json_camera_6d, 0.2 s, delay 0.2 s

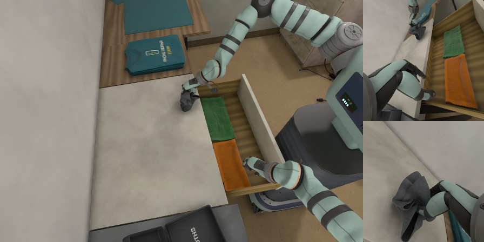R 27 -123 950, -13 51 85, -99 -3 -13, 3, tips 13 29 103, 13 51 104, 6 38 53. L 265 185 733, 5 51 86, 76 54 -36, 22, tips 13 -15 105, 13 -63 105, 5 -36 62. Base. Camera 1648, -5 -51 -86
{"right": {"position": [0.027, -0.123, 0.950], "rotation": [0.043, 0.857, -0.513, -0.991, -0.028, -0.130], "gripper": 0.003, "thumb": [0.013, 0.029, 0.103], "index": [0.013, 0.051, 0.104], "middle": [0.006, 0.038, 0.053]}, "left": {"position": [0.265, 0.185, 0.733], "rotation": [0.652, -0.669, 0.357, 0.757, 0.543, -0.363], "gripper": 0.022, "thumb": [0.013, -0.015, 0.105], "index": [0.013, -0.063, 0.105], "middle": [0.005, -0.036, 0.062]}, "base": [0.000, 0.000, 0.000]}

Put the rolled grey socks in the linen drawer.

{"right": {"position": [0.060, -0.153, 0.894], "rotation": [0.043, 0.858, -0.512, -0.991, -0.027, -0.129], "gripper": 0.000, "thumb": [0.014, 0.038, 0.100], "index": [0.015, 0.040, 0.101], "middle": [0.006, 0.037, 0.053]}, "left": {"position": [0.265, 0.185, 0.733], "rotation": [0.651, -0.669, 0.359, 0.758, 0.543, -0.362], "gripper": 0.022, "thumb": [0.013, -0.015, 0.105], "index": [0.013, -0.063, 0.105], "middle": [0.005, -0.036, 0.062]}, "base": [0.000, 0.000, 0.000]}
